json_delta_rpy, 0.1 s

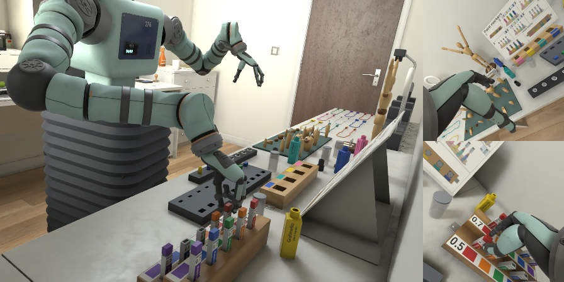R 548 -312 88, 2 2 -100, 98 -22 2, 9, tips 12 24 104, 13 55 106, 6 36 58. L 359 331 266, 0 0 -100, -100 0 0, 81, tips 13 10 103, 18 -89 104, 3 -90 105. Base. Camera 722 -863 396, -36 89 -29, 91 40 10

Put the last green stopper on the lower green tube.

{"right": {"position": {"x": -0.1, "y": -0.3, "z": 1.7}, "grip": 0.12, "middle": {"middle_x": 0.0, "middle_y": 0.6, "middle_z": 1.7}}}
